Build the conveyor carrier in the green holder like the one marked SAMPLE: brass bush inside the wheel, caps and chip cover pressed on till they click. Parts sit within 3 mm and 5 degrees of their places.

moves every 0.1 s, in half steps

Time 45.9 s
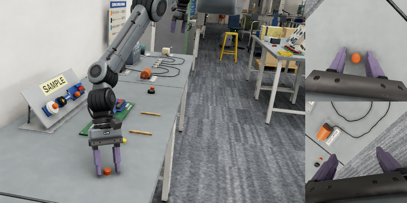C520 R545556744491600500570506571094e616456757 L480628435517590460408500462047e502508501

hold
L500500500500500500460
L500500500500500500460
L500500500500500500460
hold
L500498500500500500464
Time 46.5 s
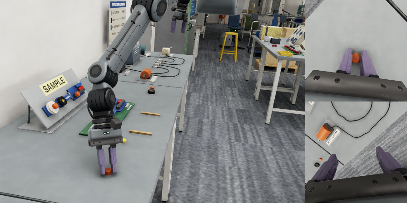C520 R545556743491600500570506571094e616456757 L480628435516590460408500462023e502509501

hold
L500496500
L500482500
L498460500
L497436506500504500500
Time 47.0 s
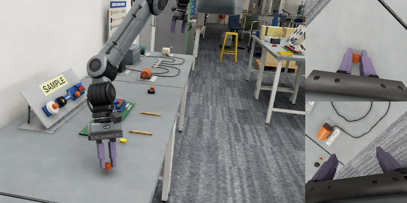C520 R545556744491600500570506571094e616456757 L480623435516590460408500462022e503503498

L494424519502508500500
L489444549504518501500
L481472576506528499500
L477490589506534499500
L475498587504534501500
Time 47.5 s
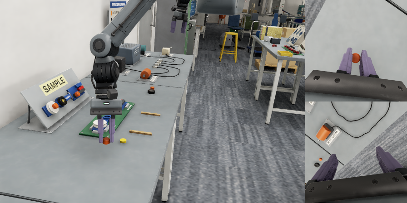C520 R545556744491600500570506571094e616456757 L475611453506592461401500485022e512486488

L473500587504534501500
L475502589502534500500
L475500589502534500500
L475500587502534502500
L475500587500534502500
